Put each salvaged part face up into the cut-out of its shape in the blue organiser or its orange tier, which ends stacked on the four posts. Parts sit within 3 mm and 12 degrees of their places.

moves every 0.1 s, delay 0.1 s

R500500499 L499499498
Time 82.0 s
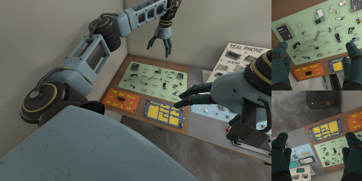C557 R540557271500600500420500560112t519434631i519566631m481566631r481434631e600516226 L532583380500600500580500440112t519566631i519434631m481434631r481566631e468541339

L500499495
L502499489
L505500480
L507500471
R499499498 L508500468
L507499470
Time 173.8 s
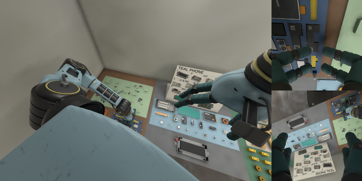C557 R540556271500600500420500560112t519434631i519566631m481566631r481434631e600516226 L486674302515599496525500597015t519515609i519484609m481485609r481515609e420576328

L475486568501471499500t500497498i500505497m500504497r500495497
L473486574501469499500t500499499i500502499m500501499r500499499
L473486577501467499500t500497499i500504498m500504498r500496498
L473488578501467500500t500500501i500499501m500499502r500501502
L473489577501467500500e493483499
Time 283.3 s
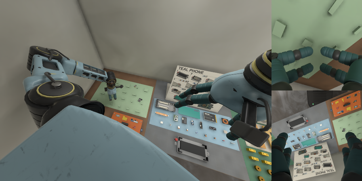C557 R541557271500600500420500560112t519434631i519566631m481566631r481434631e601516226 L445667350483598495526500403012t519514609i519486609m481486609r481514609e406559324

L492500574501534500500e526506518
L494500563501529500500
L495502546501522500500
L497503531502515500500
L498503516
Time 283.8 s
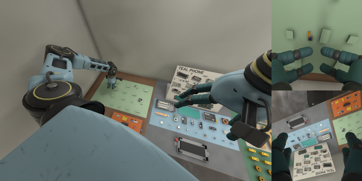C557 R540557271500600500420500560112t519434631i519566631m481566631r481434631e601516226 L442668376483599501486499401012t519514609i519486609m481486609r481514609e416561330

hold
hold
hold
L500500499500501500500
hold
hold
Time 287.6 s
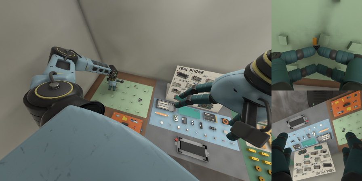C557 R540557271500600500420500560112t519434631i519566631m481566631r481434631e601516226 L444673370482598501492500400002t519508609i519490609m481494607r481506607e418564331

L526491419500469500500
L527491415499467500500
L527491414499466500500
L527490414499466500500
L528490414499466500500
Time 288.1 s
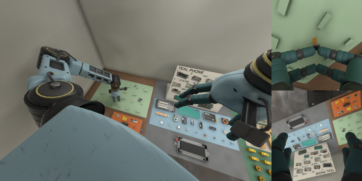C557 R540557271500600500420500560112t519434631i519566631m481566631r481434631e601516226 L454670340483598495533501406002t519508609i519490609m481494607r481506607e411562328

L528490413499466500500e503506501
L528490413499466500500e508510503
L527491413499467500500e512514505
L527491413499467499500e516520505
L526492414499467499500
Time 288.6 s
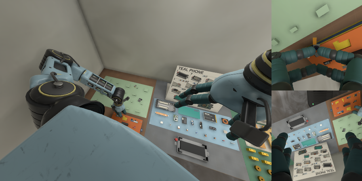C557 R540557271500600500420500560112t519434631i519566631m481566631r481434631e601516226 L464666308487598488570501429002t519508609i519490609m481494607r481506607e412565328

L526494417499467499500
L525498421499469500500
L521506434499474500500
L516513449500480500500
L510517467500487499500t500496498i500508493
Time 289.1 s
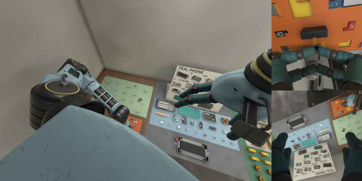C557 R540556271500600500420500560112t519434631i519566631m481566631r481434631e600516226 L473666278493598484592500461002t519508609i519490609m481494607r481506607e421577329

L506516480500492499500
L502511489
hold
L500502498
hold
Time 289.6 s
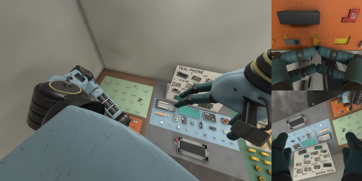C557 R540557271500600500420500560112t519434631i519566631m481566631r481434631e600516226 L475671272495598483595500470002t519509610i519491608m481494607r481506607e426585326

Lt500494496i500507496
hold
hold
L499502499499499496500
L499504499499499493500
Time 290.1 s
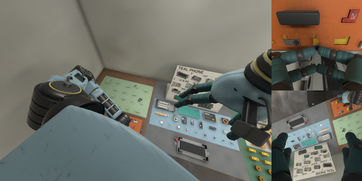C557 R540557271500600500420500560112t519434631i519566631m481566631r481434631e600516226 L475671272495598483596500470002t519509610i519491608m481494607r481506607e426585326

L499506499499499493500
L499506499499499495500
L499506499
L500505499
L500505499
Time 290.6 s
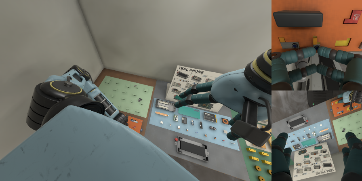C557 R541557271500600500420500560112t519434631i519566631m481566631r481434631e601516226 L475673272502598482596493472002t519509610i519491609m481494607r481506607e423584326

L501504499
L500503499
hold
hold
Lt500496497i500505497m500503498r500497498
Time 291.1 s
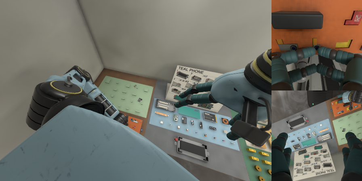C557 R540557271500600500420500560112t519434631i519566631m481566631r481434631e600516226 L476674272502598482596492472002t519509610i519491609m481494607r481506607e423584325

L500500499t500499499i500502499m500501499r500499499
Lt500501500i500499500m500499500r500501500
Lt500504500i500497500m500497500r500503500
Lt500505500i500495500m500496500r500504500
Li500497500
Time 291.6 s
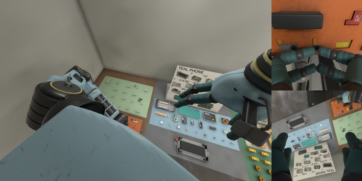C557 R540557271500600500420500560112t519434631i519566631m481566631r481434631e600516226 L476674272502598482596493472005t519510610i519489609m481492608r481508608e423584325

Li500498500
Li500499500
L499498499m500499500r500501500
L499493499i500499500
L499485499r500502500
L500477499i500500501m500499501r500502501
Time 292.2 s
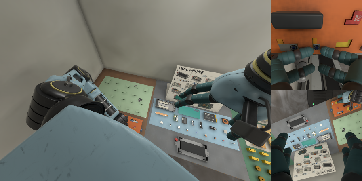C557 R540557271500600500420500560112t519434631i519566631m481566631r481434631e600516226 L475674272502598482596493472011t519514610i519487608m481489608r481510608e423584325

L501471499m500498501
L500472499t500500499
L500477499r500501501
hold
L500493499
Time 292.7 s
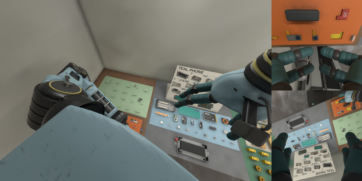C557 R540557271500600500420500560112t519434631i519566631m481566631r481434631e600516226 L475664272502598482596493472011t519514609i519487609m481487608r481512609e420580326

L500497499
hold
hold
hold
L500501498
R500505498e500505500 L500505498e504504502
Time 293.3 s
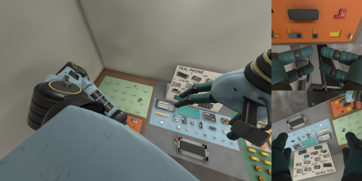C557 R540557271500600500420500560112t519434631i519566631m481566631r481434631e600516226 L476662272502598482596493472011t519514609i519487609m481487609r481513609e420579326

R500513498e500513500 L500513499e503512502
R500522499e500522500 L500521499e503521502
R500525499e500526500 L500525499e501525501
R500522499e500523500 L500522499e501523500
hold
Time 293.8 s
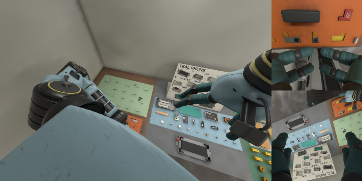C557 R541557271500600500420500560112t519434631i519566631m481566631r481434631e600515226 L476663272502598482596493472011t519514609i519487609m481487609r481513609e420578327

hold
hold
hold
hold
L500500500t500501500i500499500m500498501r500502500
L500496505500503500500t500508500i500492500m500492501r500509500
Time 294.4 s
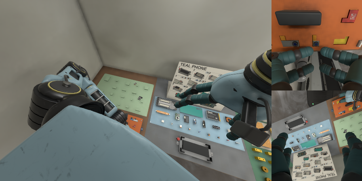C557 R541557271500600500420500560112t519434631i519566631m481566631r481434631e601516226 L476663272502598482596493472011t519514609i519487609m481487609r481513609e420579327

L501491513500507500500r500508500
L504486526501515501500t500506500
L506484539501522501500
L508488556501532501500
L510493570500539501500
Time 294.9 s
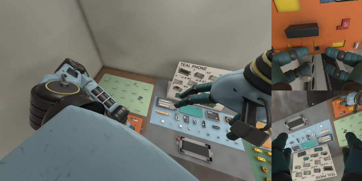C557 R541557271500600500420500560112t519434631i519566631m481566631r481434631e601516226 L476660278500598482592493460026t519521609i519479609m481480610r481520609e420575329

L512497580501544501500
L513499584501547501500
L513499586501548501500
L512500586502549501500
L512500586502549501500e521490512
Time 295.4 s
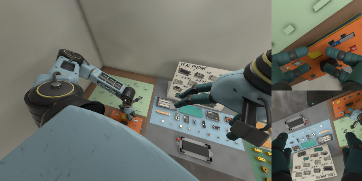C557 R541557271500600500420500560112t519434631i519566631m481566631r481434631e600516226 L480658308489598486557495418026t519521609i519479609m481479610r481521609e422567333

L512500586502549501500e523490512
L512500586502549501500
L512499586503549500500
L511500586503549500500
L511500586503548499500
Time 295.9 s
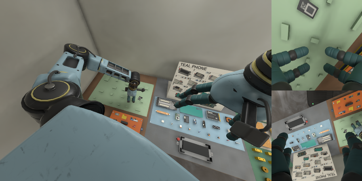C557 R540557271500600500420500560112t519434631i519566631m481566631r481434631e600516226 L485659341483598497496496400026t519521609i519479609m481479610r481521609e430564337

L510500583503547499500
L510500578503544499500
L508500568503539499500
L507501556503533499500
L504502541502525499500
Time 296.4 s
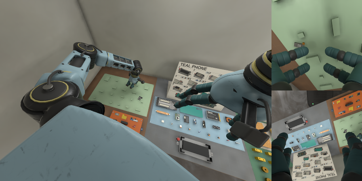C557 R540557271500600500420500560112t519434631i519566631m481566631r481434631e600516226 L490659373486599508440498420026t519521609i519479609m481479610r481521609e439564339

L503504527502517500500
L501503514502510500500
hold
hold
L500500499
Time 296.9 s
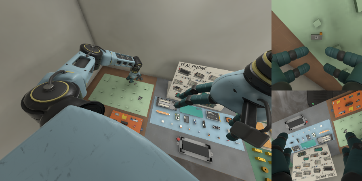C557 R540557271500600500420500560112t519434631i519566631m481566631r481434631e600516226 L491660384489599513423499436026t519521609i519479609m481479610r481521609e444566339

hold
hold
L501507498
L501514498
L501522498
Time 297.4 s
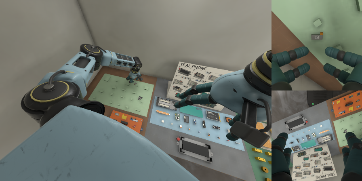C557 R540557271500600500420500560112t519434631i519566631m481566631r481434631e600516226 L491661385489598514423500437026t519521609i519479609m481479610r481521609e444566339

L500525498
L500522498
L499517499t500495500i500505500m500506500r500495500
L499510499
L499506499t500495500i500505500r500495500
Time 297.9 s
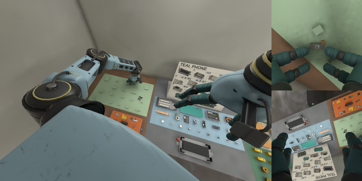C557 R540557271500600500420500560112t519434631i519566631m481566631r481434631e600516226 L491670385489598513423500437023t519519609i519480609m481481610r481519609e448571338

Lt500495500i500505500m500506500r500495500
Lt500495500i500503500m500506500r500495500
L500500499500500500500i500500499r500495500
Lt500501500m500506500r500495500
Lt500501500m500505500r500495500
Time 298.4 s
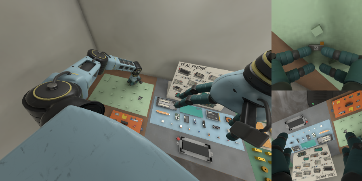C557 R540557271500600500420500560112t519434631i519566631m481566631r481434631e600516226 L491670385489598513423500437015t519514609i519483610m481489610r481512609e449572338

Lm500505500r500495500
Lm500504499r500495500
Lm500501499r500500499
Lt500498499i500504499m500503497r500497498
Lt500496498i500506497m500506495r500495495
L500498499t500495497i500508496m500507495r500493495
L500496499
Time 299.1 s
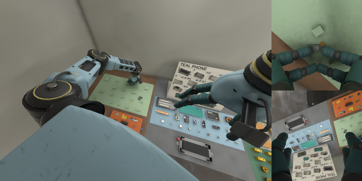C557 R540557271500600500420500560112t519434631i519566631m481566631r481434631e600516226 L491671385489599513423500437015t519515609i519484609m481495608r481507608e449572338

L500491499
L500487499t500496498i500507496m500505497r500496497
L499488498t500497499i500504498m500502499r500498499
L500492498t500498499
Lr500498499
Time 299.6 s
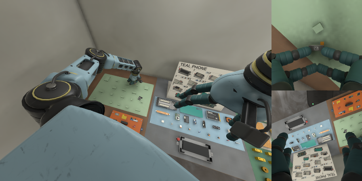C557 R540557271500600500420500560112t519434631i519566631m481566631r481434631e600516226 L491668385489598514423500437015t519515609i519483609m481495609r481507608e447570338

hold
hold
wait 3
L499498498
hold
hold
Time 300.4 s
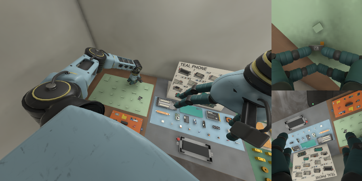C557 R540557271500600500420500560112t519434631i519566631m481566631r481434631e600516226 L491667385489598513423500437015t519515609i519483609m481495609r481507609e447570338

hold
L500496492500496500500
L500494483500491500500
L500492467500483500500
L499493452500475500500
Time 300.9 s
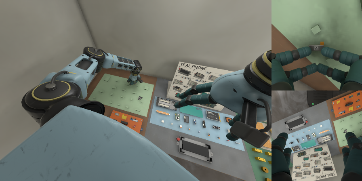C557 R540557271500600500420500560112t519434631i519566631m481566631r481434631e600516226 L491666382488598513426500433015t519515609i519483609m481495609r481507609e446569338

L498493436500467500500t500497499i500505497m500503498r500497498e481490500
L498493424500460500500t500497498m500504497r500496497
L498492416499456500500t500496498i500506496
L498493411499454500500i500507495m500505496r500495496
L498493410499453500500t500495497i500508495m500506496
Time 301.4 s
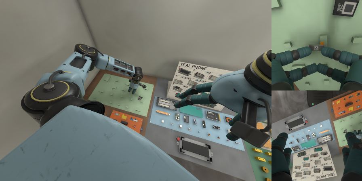C557 R540557271500600500420500560112t519434631i519566631m481566631r481434631e600516226 L490663357484599507463501407015t519515609i519484609m481495609r481507608e438565338

L498494410499452501500r500494496
L497494410499452501500m500506496
L497495409499452501500
L497494410499452500500
L497494410499452500500
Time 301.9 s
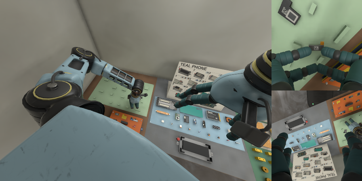C557 R540557271500600500420500560112t519434631i519566631m481566631r481434631e600516226 L489661323483599497525501403015t519515609i519484609m481495608r481507608e434568337

L497495410499452500500
L497496410499453500500e505523492
L497498413499454500500
L497500417499456500500
L497502428499461500500
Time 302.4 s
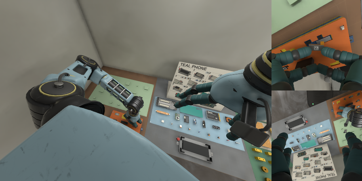C557 R540557271500600500420500560112t519434631i519566631m481566631r481434631e600516226 L488660290489599488577501436015t519515609i519484609m481495608r481507608e434576334

L498503440499468500500
L498504456499476500500
L499505470499484500500
L499504483
L499503491t500496498i500507496m500504497r500496497
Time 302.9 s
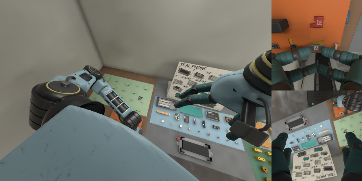C557 R541557271500600500420500560112t519434631i519566631m481566631r481434631e600516226 L488662270494598484595501468015t519515609i519484609m481495608r481507608e437587329

Lt500497498i500504497m500502498r500498498
Lt500498499i500504498m500502499r500498499
hold
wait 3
L500501500
hold
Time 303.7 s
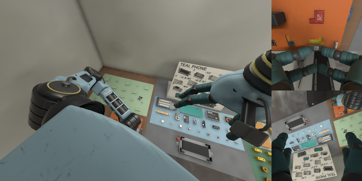C557 R541557271500600500420500560112t519434631i519566631m481566631r481434631e600516226 L487662269494598483595501470015t519515609i519484609m481495609r481507609e437588328

hold
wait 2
L499503500501500499500
L498507500502500499500
L498509500
L499508499
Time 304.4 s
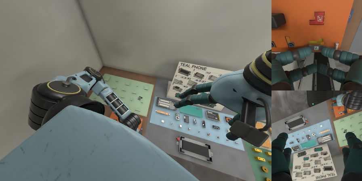C557 R541557271500600500420500560112t519434631i519566631m481566631r481434631e600516226 L487663269494599484595500470015t519515609i519484609m481495609r481507609e436588328

L500507499
L500505499
L500504499
hold
hold
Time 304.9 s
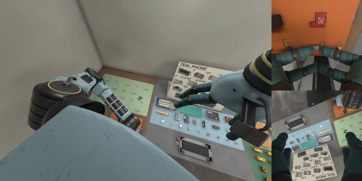C557 R541557271500600500420500560112t519434631i519566631m481566631r481434631e600516226 L487666269495599485595500470015t519515609i519484609m481495609r481507609e437589327

Lt500497498i500505497m500503497r500497497
Lm500504497r500496497
Lt500496497i500506496m500505496r500495496
Lt500497498i500505497m500504497r500496497
L500500499t500499499i500502499m500501499r500499499
Lt500501500i500499500m500499500r500501500
Lt500504500i500497500m500496500r500504500
Lt500506500i500494500m500494500r500505500
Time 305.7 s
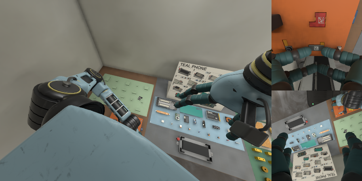C557 R541557271500600500420500560112t519434631i519566631m481566631r481434631e600516226 L487666269495599485595500470015t519515608i519483608m481494609r481508608e437590327

L499499499t500509501i500491501m500487501r500511501
Lt500508501i500491501m500488501r500510501
Lt500506501i500493501
Lt500504501i500495501
Lt500498501i500502501
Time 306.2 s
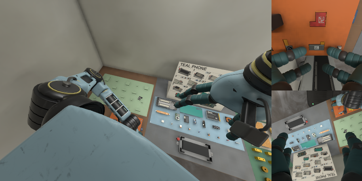C557 R541557271500600500420500560112t519434631i519566631m481566631r481434631e600516226 L487666269495599485595500470033t519524609i519475609m481481609r481519609e437589327

L500496500t500498499i500503499m500502498r500498498
L500492501t500497499i500505498m500504498r500496498
L502488506500496500500i500503499m500502499r500498499
L504485514499492500500i500501500m500498500r500502500
L509484530499483500500t500501501i500499501m500494501r500506501
L513486546498474500500i500498501
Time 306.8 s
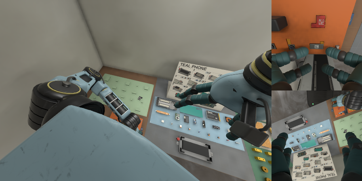C557 R541557271500600500420500560112t519434631i519566631m481566631r481434631e600516226 L488663271495599485596500473027t519522608i519479608m481483608r481517608e435588328

L518489562498465500500r500504501
L521492572497460500500e478472508
L523493578497456499500e480473507
L524494581497455499500
L524495582497454498500
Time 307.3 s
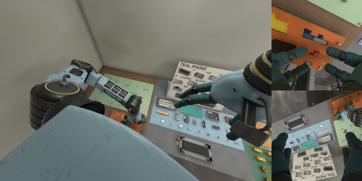C557 R541557271500600500420500560112t519434631i519566631m481566631r481434631e601516226 L495659293503598481599500515030t519523609i519477609m481477609r481523609e427578331

L524496581498455498500
L523497578498456498500
L521498573499459498500
L518500563499464498500
L516501552500470498500
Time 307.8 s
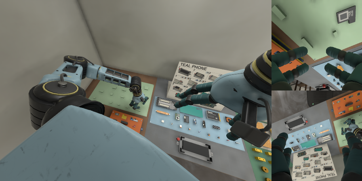C557 R540557271500600500420500560112t519434631i519566631m481566631r481434631e600516226 L504657323516597482573501568030t519523609i519477609m481477609r481523609e425574332

L511502537500478498500
L508504524500485498500
hold
hold
L500501501501499500500
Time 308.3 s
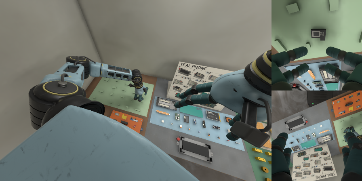C557 R540557271500600500420500560112t519434631i519566631m481566631r481434631e600516226 L509658339523596486550500587030t519523609i519477609m481477609r481523609e428575332

L500500499
hold
hold
hold
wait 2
L500499498
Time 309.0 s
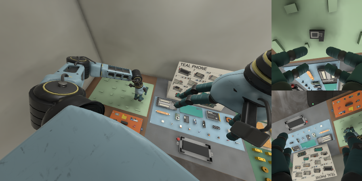C557 R540557271500600500420500560112t519434631i519566631m481566631r481434631e600516226 L509659339523597487549500587030t519523609i519477609m481477609r481523609e428575332

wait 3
L500504499501500501500
L501510499502500503500
L501518498503500505500
L502523498503500506500
L501523498503500505500
